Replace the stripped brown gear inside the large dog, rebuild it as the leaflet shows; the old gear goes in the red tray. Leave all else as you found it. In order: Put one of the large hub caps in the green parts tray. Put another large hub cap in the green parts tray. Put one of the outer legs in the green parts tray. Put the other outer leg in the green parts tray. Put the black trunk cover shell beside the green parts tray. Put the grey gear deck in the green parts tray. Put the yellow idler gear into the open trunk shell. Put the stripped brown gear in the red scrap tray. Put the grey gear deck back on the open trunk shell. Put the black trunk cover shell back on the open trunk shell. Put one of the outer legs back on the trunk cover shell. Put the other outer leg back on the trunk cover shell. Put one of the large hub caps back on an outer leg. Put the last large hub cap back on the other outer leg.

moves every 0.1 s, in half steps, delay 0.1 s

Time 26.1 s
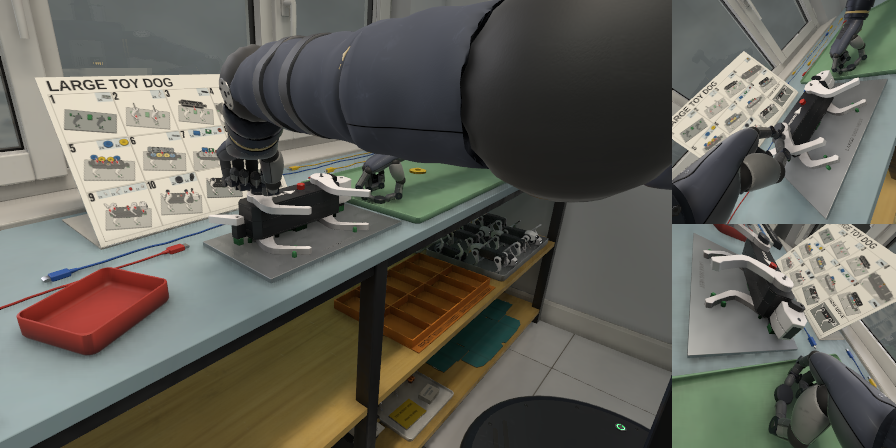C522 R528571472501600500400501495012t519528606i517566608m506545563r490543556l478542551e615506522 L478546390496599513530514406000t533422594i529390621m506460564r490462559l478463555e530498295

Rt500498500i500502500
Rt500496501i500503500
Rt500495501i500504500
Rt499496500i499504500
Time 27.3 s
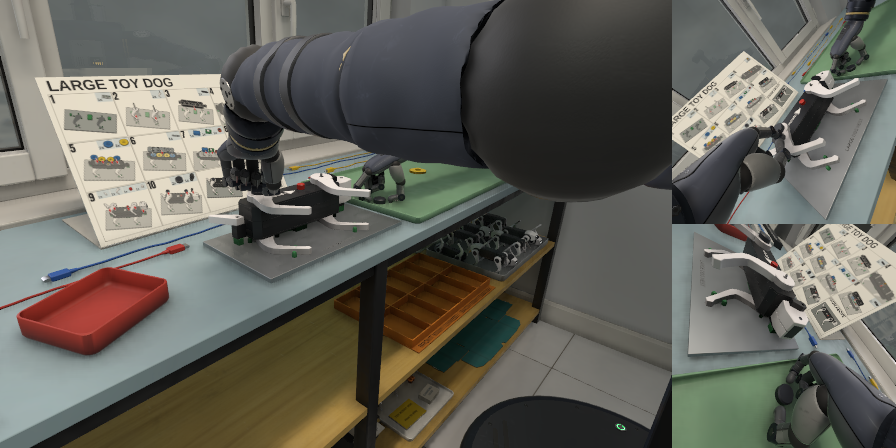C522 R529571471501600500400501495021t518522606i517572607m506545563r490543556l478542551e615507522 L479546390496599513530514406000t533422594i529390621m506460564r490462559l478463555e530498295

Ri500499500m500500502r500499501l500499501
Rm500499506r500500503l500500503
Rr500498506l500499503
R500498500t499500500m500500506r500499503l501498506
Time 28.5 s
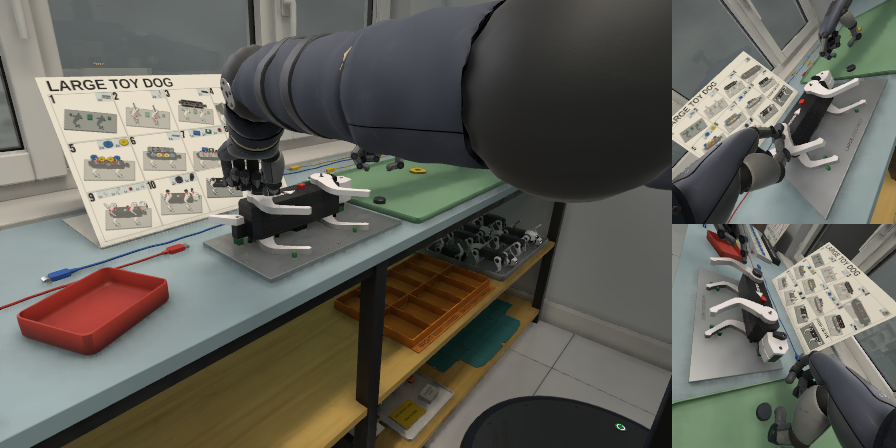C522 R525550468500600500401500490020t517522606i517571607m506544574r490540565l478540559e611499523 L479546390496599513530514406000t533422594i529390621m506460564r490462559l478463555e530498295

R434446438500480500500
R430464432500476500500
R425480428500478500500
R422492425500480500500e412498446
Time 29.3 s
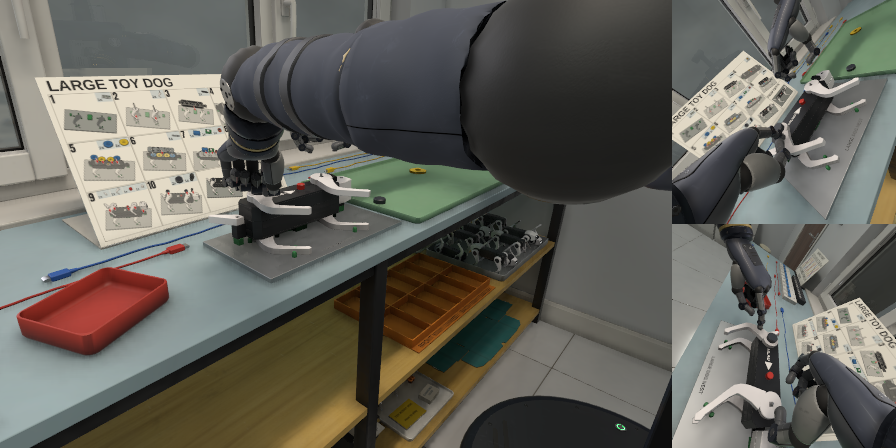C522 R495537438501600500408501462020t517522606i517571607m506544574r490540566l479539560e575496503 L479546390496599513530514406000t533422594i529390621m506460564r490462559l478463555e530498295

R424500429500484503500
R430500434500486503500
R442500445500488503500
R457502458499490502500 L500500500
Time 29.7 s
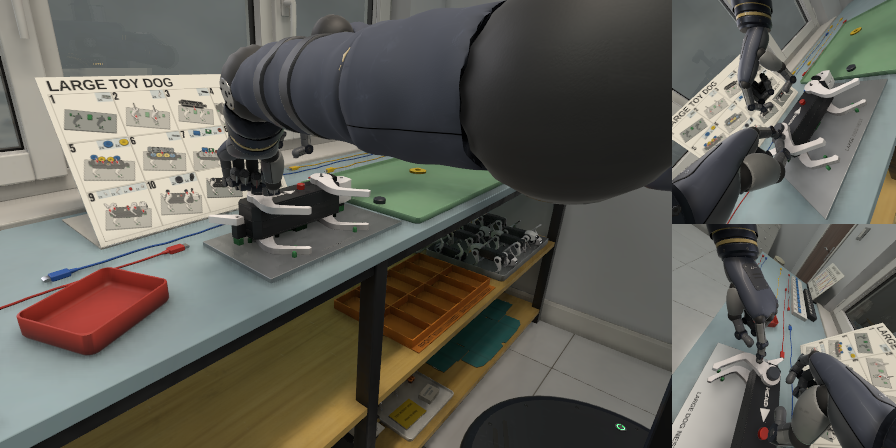C522 R479537422501600500413501451020t517522606i517571607m506544574r490540566l479539560e561496485 L479546390496599513530514406000t533422594i529390621m506460564r490462559l478463555e530498295

R471506475499494502500
R483512486
R492516493
R498516499
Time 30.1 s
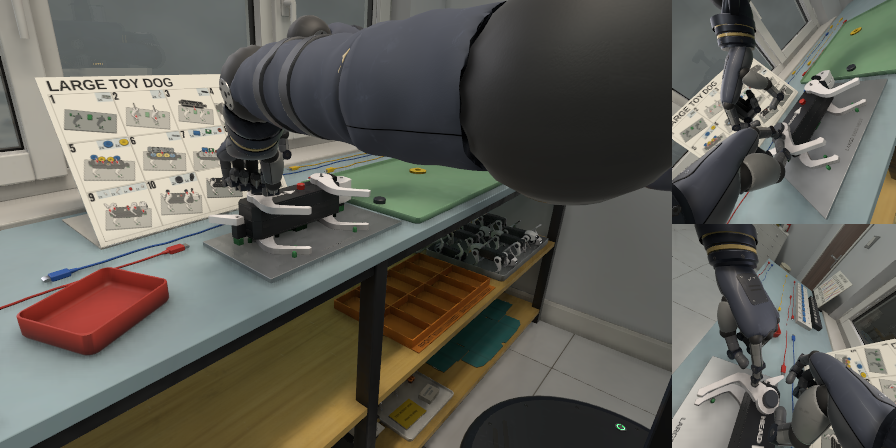C522 R473538416501600500416501446020t517522606i517571607m506544574r490540566l479539560e557497475 L478546390496599513530514406000t533422594i529390621m506460564r490462559l478463555e530498295

R499512502
hold
R500502500
hold
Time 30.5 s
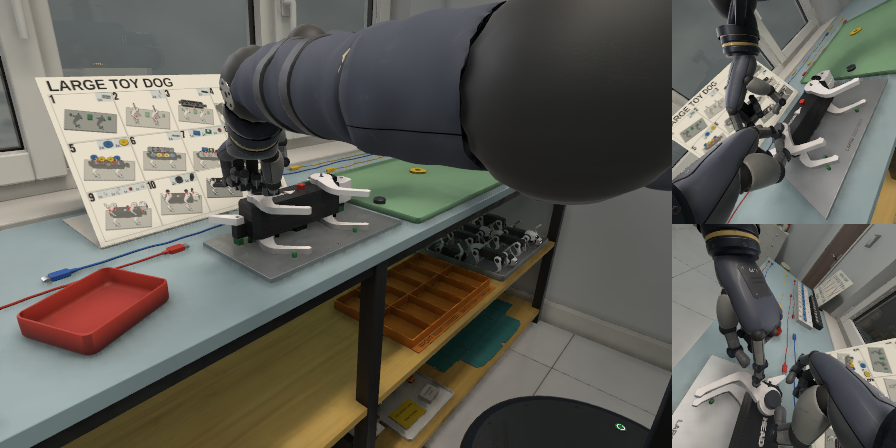C522 R472540415500600500416500446020t517522606i517571607m506544574r490540566l479539560e557498475 L478546390496599513530514406000t533422594i529390621m506460564r490462559l478463555e530498295

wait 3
R502508501
R502518501502498501500
R502528501
R502532501e502508501
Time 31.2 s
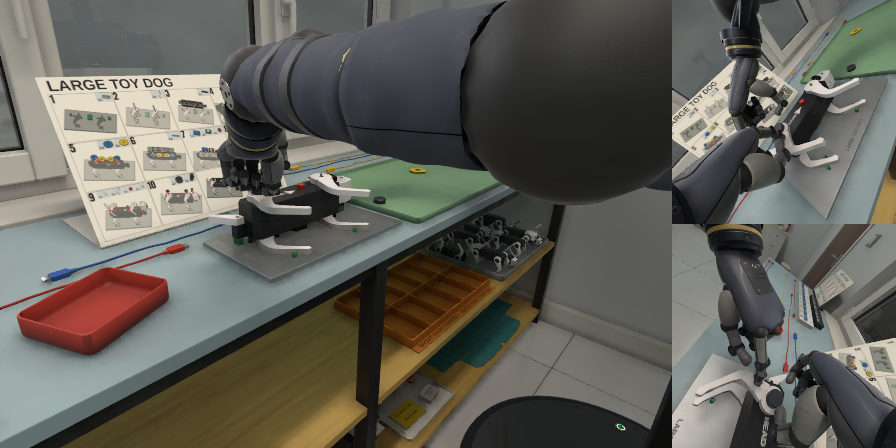C522 R472542415500600500416500446020t517522606i517571607m506544574r490540566l479539560e557499475 L479546390496599513530514406000t533422594i529390621m506460564r490462559l478463555e530498295

R500528500
R500516500
R500510500
hold
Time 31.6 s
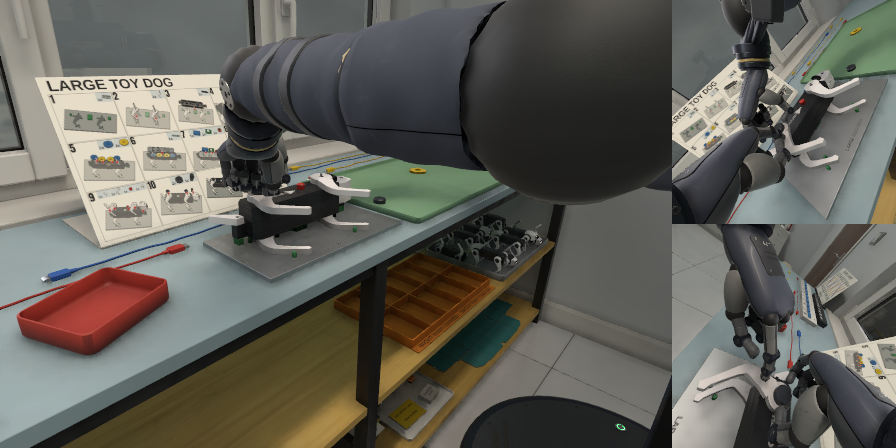C522 R472548415500600500416500446020t517522606i517571607m506544574r490540566l479539560e557501475 L478546390496599513530514406000t533422594i529390621m506460564r490462559l478463555e530498295

hold
R501498498t500504500i500496500
Rt501512500i501488501
hold
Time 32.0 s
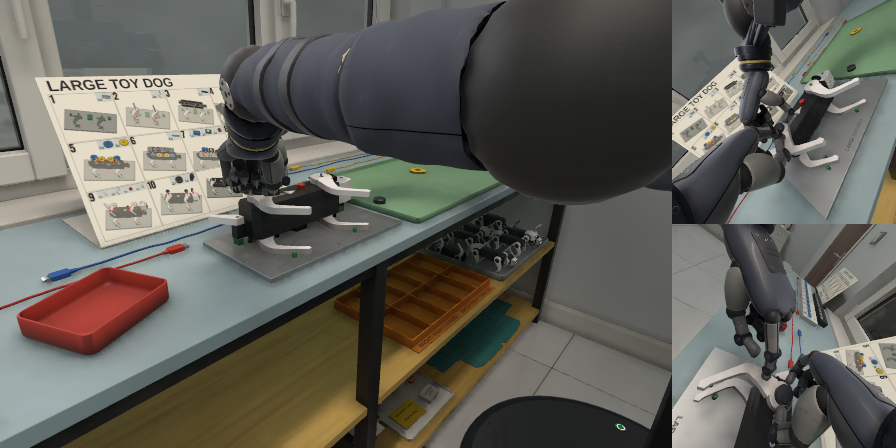C522 R472548415500600500416500446017t517524607i517569608m506544574r490540566l479539560e557501475 L478546390496599513530514406000t533422594i529390621m506460564r490462559l478463555e530498295

Rt500501499i500498499r500500499l500500499
Rt501507496i502493494m500500497r500500497l500500498
Rt502513493i503487491l500500497
Rt502514493i503487492m500500497r500500497
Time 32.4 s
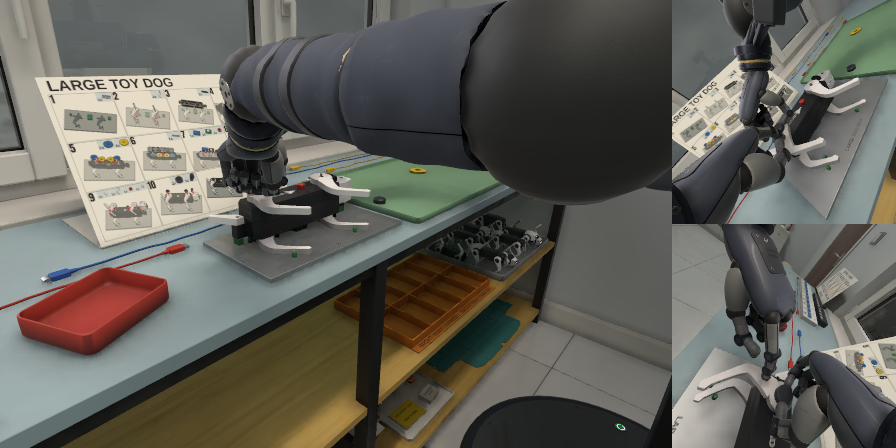C522 R472548415500600500416500446012t517528606i518565607m506544572r490540564l479539558e557501475 L478546390496599513530514406000t533422594i529390621m506460564r490462559l478463555e530498295

Rt502517493i503484493m500500497r500500497l501501497 L500504500
Rm500500497r500500497 L500510500
R500494500m500500497r500500497l501501498 L500516500
R500490500i501484492m500500497r500500497l500500498 L503520500
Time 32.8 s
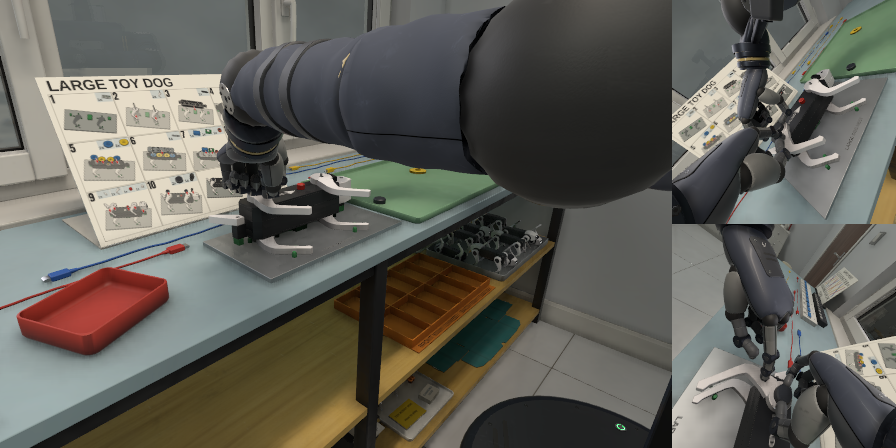C522 R472548416500600500416500446011t517528607i519565608m506544568r490540561l479540555e557501475 L478548390496599513530514406000t533422594i529390621m506460564r490462559l478463555e530498295

R500484500 L503518500
R502480501m500500497r500501498l500500498 L503516500
R499478502
R497474503 L500514503i500503501
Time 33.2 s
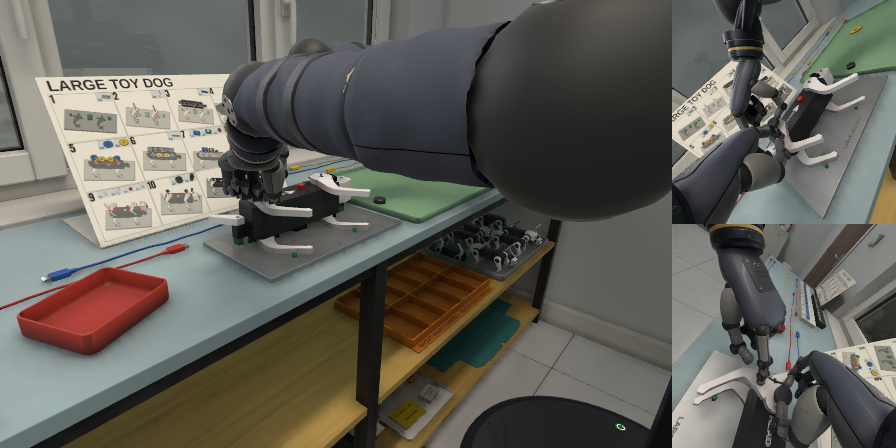C522 R473545415500600500416500446011t517528607i517565608m506544565r491540558l479540553e557500475 L479549390495599515530516406000t533422594i529388620m506460564r490462559l478463555e531500295

R499474502t502517491m500501498r499501499l500501499 Li499503502
R500478503 Li499503502
R499488502 Li499503502
Rr500501499l500501499
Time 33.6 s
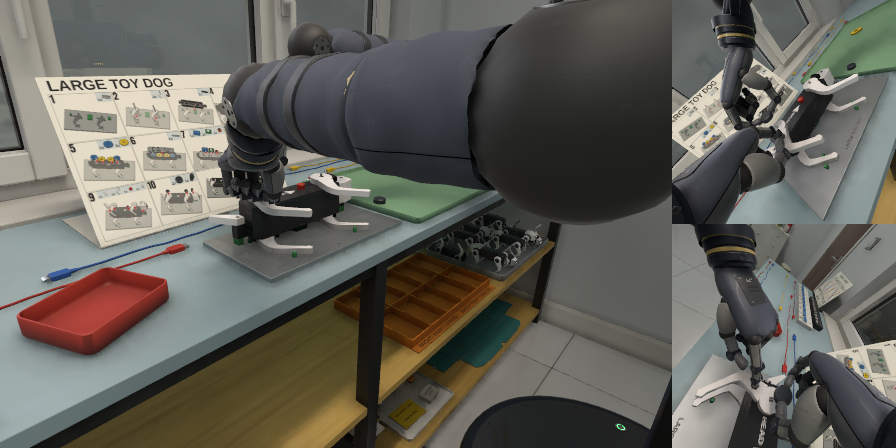C522 R473539416499600500416500446011t517528607i517565608m506545563r490541557l478541552e557498476 L479549390495599516530516406000t533422594i529389621m506460564r490462559l478463555e531500295

L500514500
Li500503501
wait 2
R497502500 L501514498
hold
R497502500
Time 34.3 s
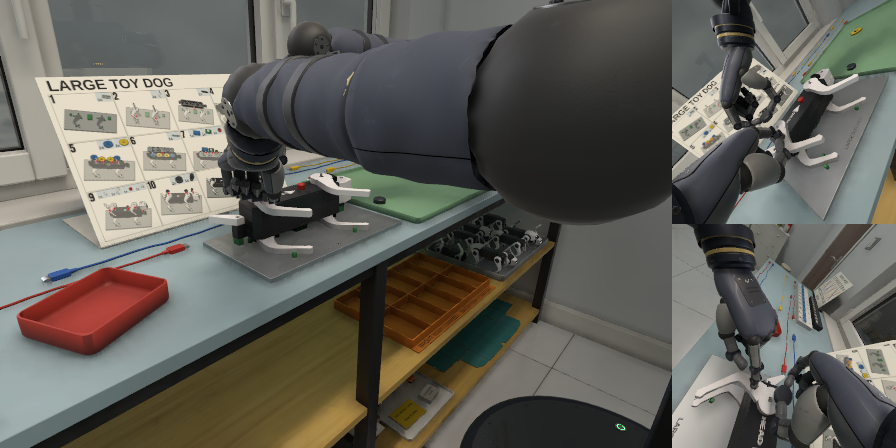C522 R472539416500600500416500446011t517528607i517565608m506545563r490542556l478542551e557497476 L479549390495599516530516406000t533422594i529389621m506460564r490462559l478463555e531500295

Li499504501
hold
Li499505501
R503502505t501515492i502487493r500501499 L500508500
R512502510500504500500t501513493i502488494 L500496500
R531502522500508500500t501512494i502489495 L498486499i500506502
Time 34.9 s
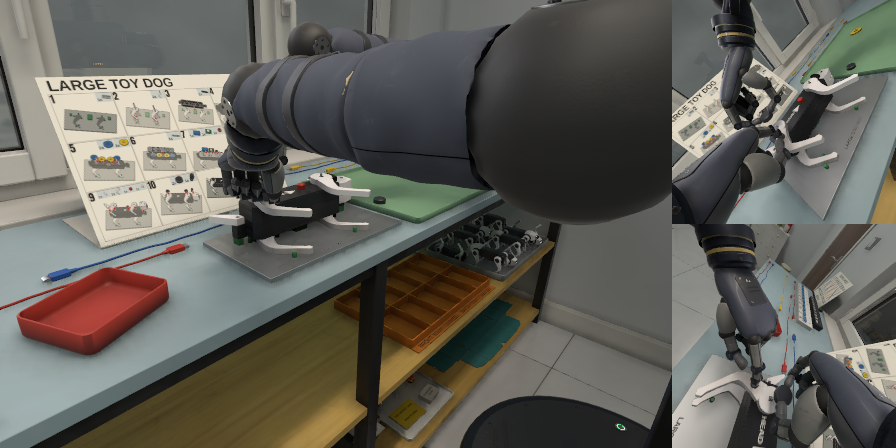C522 R473540416500600500416500446011t517528607i517565608m506545563r490542556l478542551e557497476 L479549390495599515530516406000t533422594i529389620m506460564r490462559l478463555e531500295

R555502534500510500500t501511495i502490496 L495476496497502500500e497482500
R574500545500514500500i502491496 L491476492502506501500i500501501
R588500551500516500500t501510495 L486488488506510500500i500497500
R591504554500516497500i501492496 L477500480510516501500i500496499
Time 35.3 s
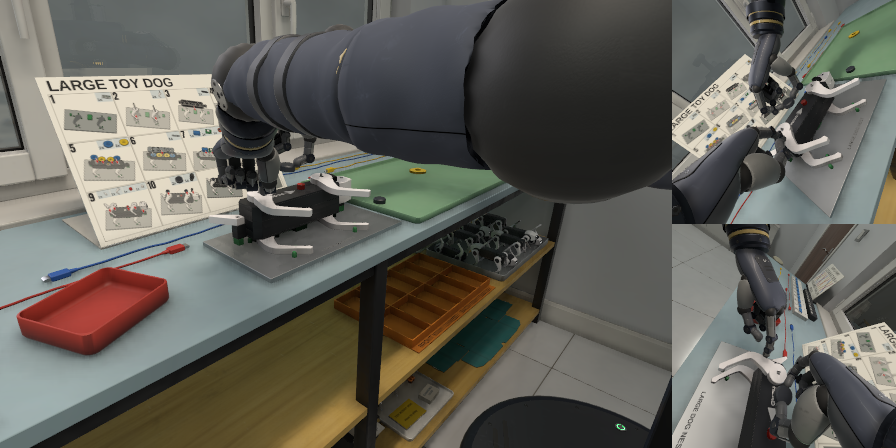C522 R486540424499600500411499454011t517528607i518565608m506545563r490543556l478542551e564498488 L477545389496599515527516405000t533422594i529394622m506460564r490462559l478463555e531498295

R592506555500518497500e567496576 L465504473514522502500
R592504555498518499500t501509496 L459506468519526503500
R592502555500518497500 L459506468520526501500
R591506557500520497500i501492497 L464504472517524502500
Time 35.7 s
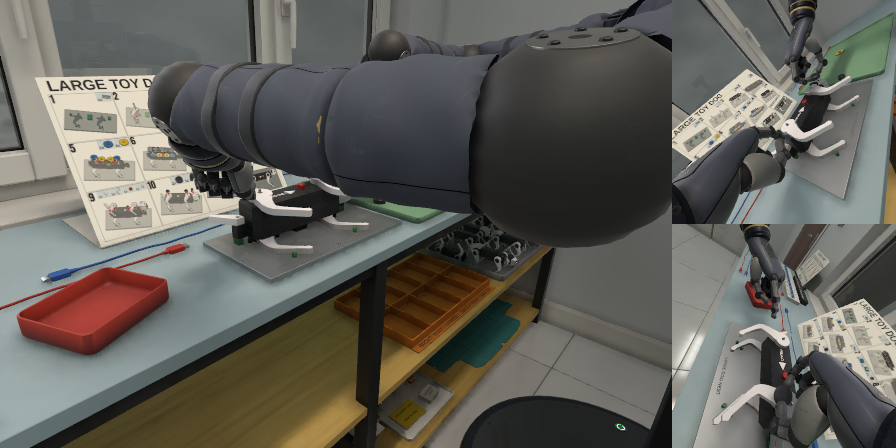C522 R505541437499600500406499466011t517528607i517565608m506545563r490543556l478542551e578499505 L470546383498596527511527404000t533422594i529390621m506460564r490462559l478463555e531503296

R591512557501522498500t500509496 L468504475514520502500
R589524556501522498500 L479504482510516503500
R586534553500520497500 L486502488506510502500
R582546549500516497500 L492502493503504500500
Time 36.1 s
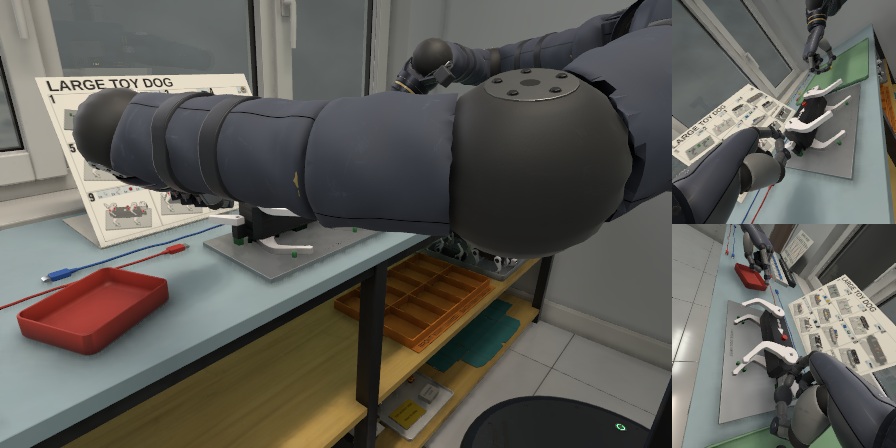C522 R524545449499600500402499482011t517528607i517565608m506545563r490543556l478542551e596500517 L464547379501593537497537407000t533422594i529390621m506460564r490462559l478463555e529508302

R574558545500516500500
R561568536500514500500
R543574526501510498500e549516508 L500500500
R527570515501506498500e526514501
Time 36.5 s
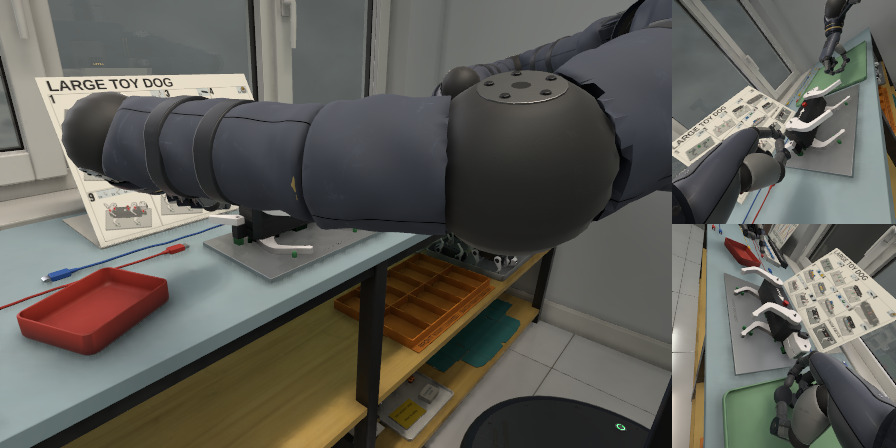C522 R539558458500600500400500493011t517528607i517565608m506545563r490543556l478542551e613503523 L464547378502593537497538407000t533422594i529390621m506460564r490462559l478463555e529508303

R510560506
R502544501
R500528500
R500516500t501504498i501496499
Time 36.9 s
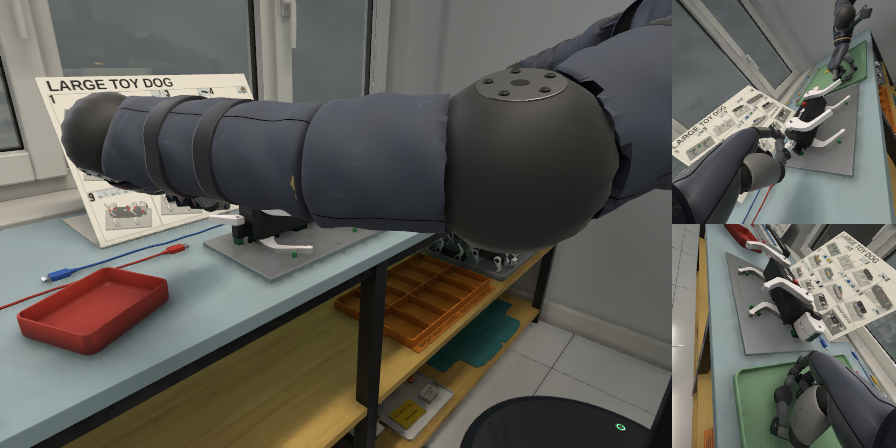C522 R541569460500600501400500495011t517528607i517565608m506545563r490543556l478542551e617506523 L463547378502593537497537407000t533422594i529390621m506460564r490462559l478463555e529508303

Rt501500500i500499500
Rt500498501i500501500
Rt500496501i500502500
Rt500495501i500503499
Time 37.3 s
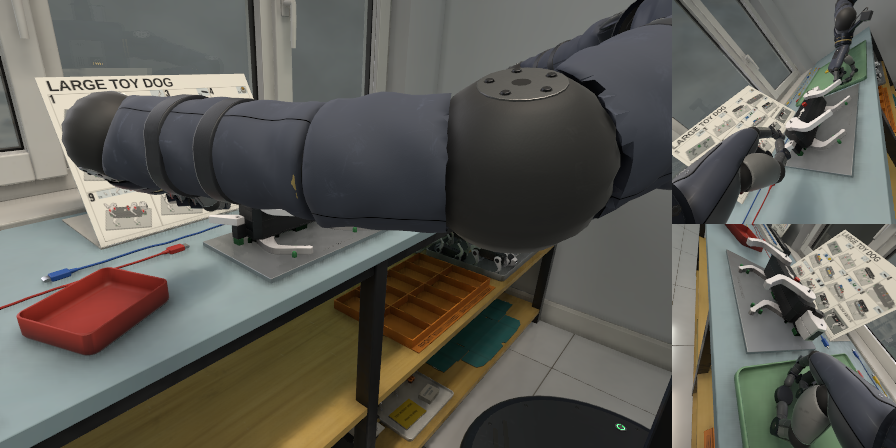C522 R541570460500600501400500495013t517528606i517567608m506545563r490543556l478542551e617507522 L463547378502593537497537407000t533422594i529390621m506460564r490462559l478463555e528508303

Rt499494501i499505499m500499503r500499502l500499501
Rt499497500m500499507r500498506l501497503
Rt500499499m500498507r500499504l501498505
Rm500500506r500499503
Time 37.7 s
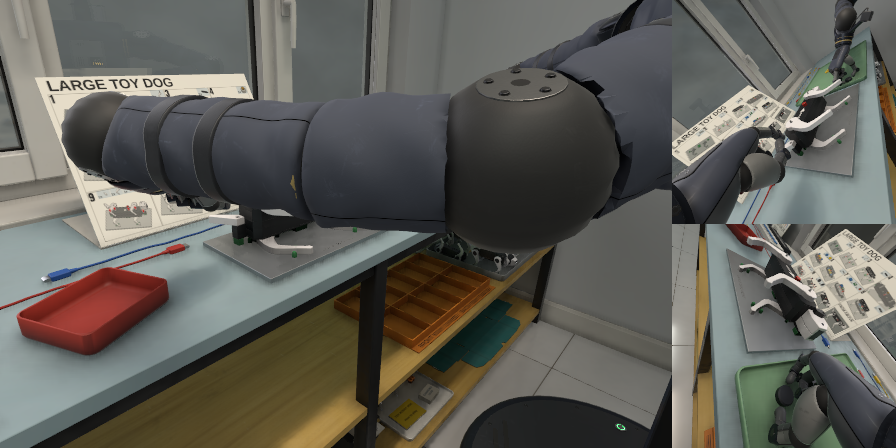C522 R541571460500600501400500495021t516522607i517572607m507544568r490541559l478540553e617507522 L463547378502593537497537407000t533422594i529390621m506460564r490462559l478463555e529508303

Rm500500505r500499505l500500502
Rl500500502
Rr500500504
Rl500500502
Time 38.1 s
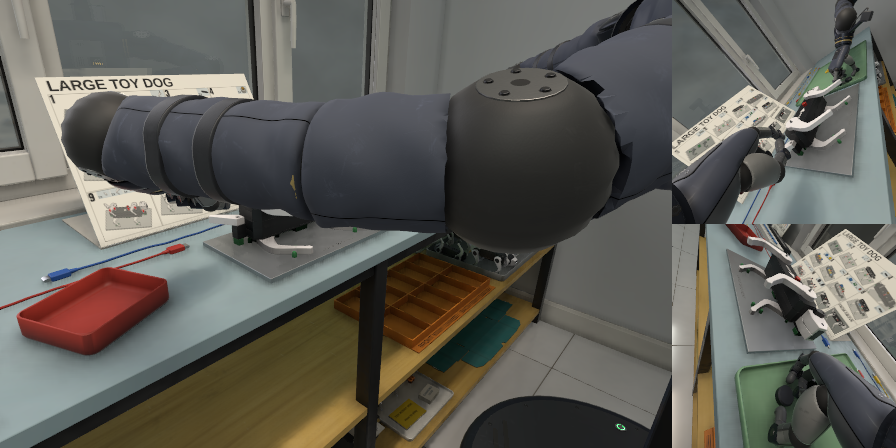C522 R541571460500600501400500495020t517522606i517572607m506543574r490540565l478539557e617507522 L463547378502593537497537407000t533422594i529390621m506460564r490462559l478463555e529508303

hold
Rl500500502
R503498500
Rl501500501
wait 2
R500490500m500500501
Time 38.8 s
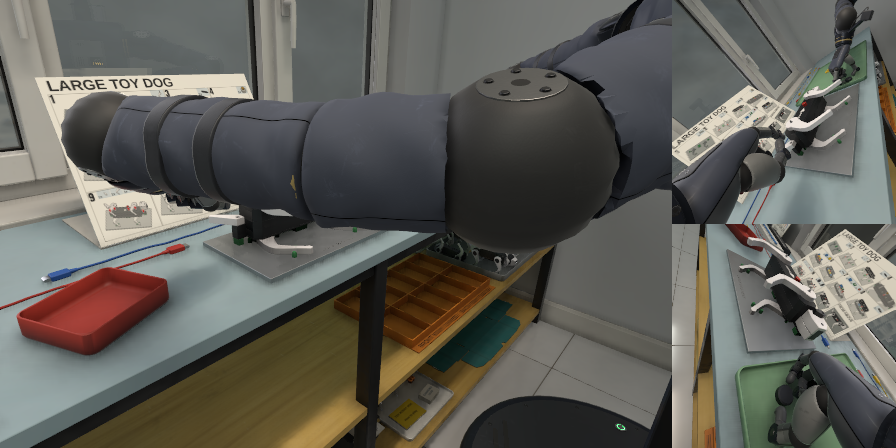C522 R542570460500600501400500495020t517522606i517572607m506543574r490540566l479539559e617507522 L463547378502593537497537407000t533422594i529390621m506460564r490462559l478463555e529508303

R500476500
R500456500
R500440500
R500438500
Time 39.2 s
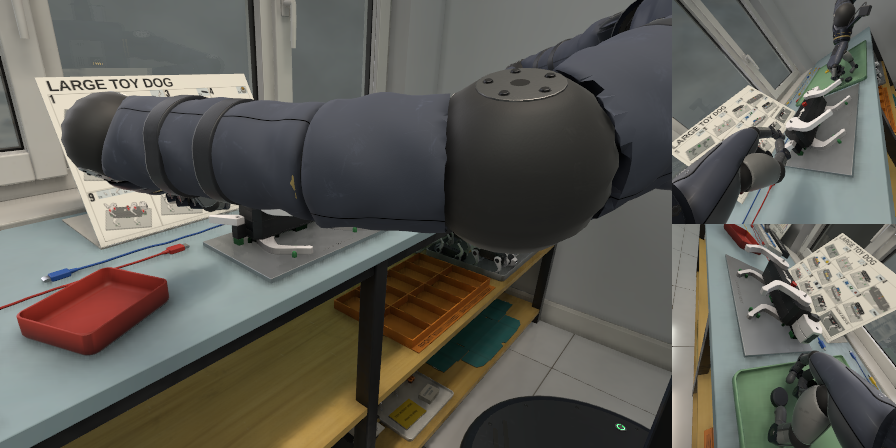C522 R542565460500600501400500495020t517522606i517572607m506543575r490540566l479539559e617505523 L463547378502593537497537407000t533422594i529390621m506460564r490462559l478463555e529508303

R500444500
R500460500
R500476500
R500490500
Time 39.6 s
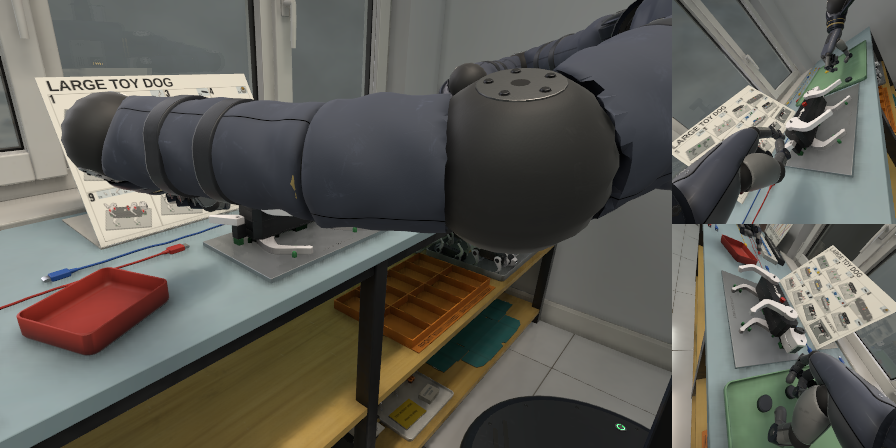C522 R542553460500600501400500495020t517522606i517572607m506543575r490540566l479539559e617501524 L463547378502593537497537407000t533422594i529390621m506460564r490462559l478463555e529508303

hold
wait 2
Rt500500501i500501502
Rt501495509i500507511m499501511
Rt502483516i501520517m498513533
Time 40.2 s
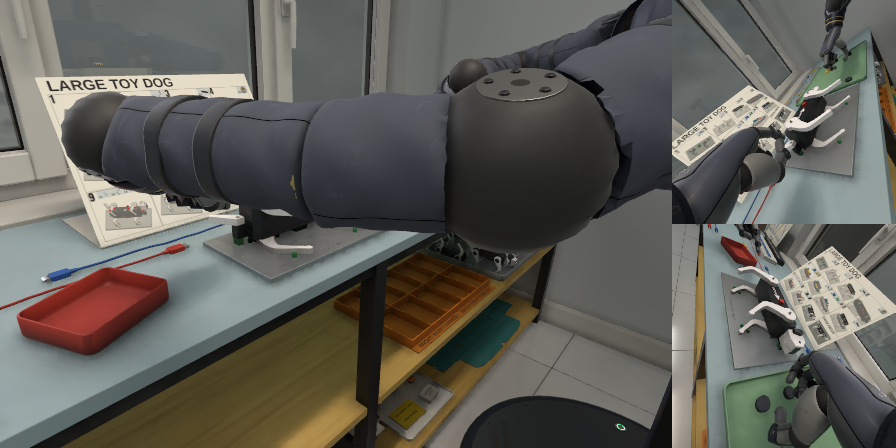C522 R541552460500600501400500495021t517522606i517572608m506543575r490540566l479539559e617501524 L463547378502593537497537407000t533422594i529390621m506460564r490462559l478463555e529508303

Rt500472515i505528513m499542546
Rt500472507m501554537
Rt498483501i506509501m502544517
Rt498493499i503505499m501526502
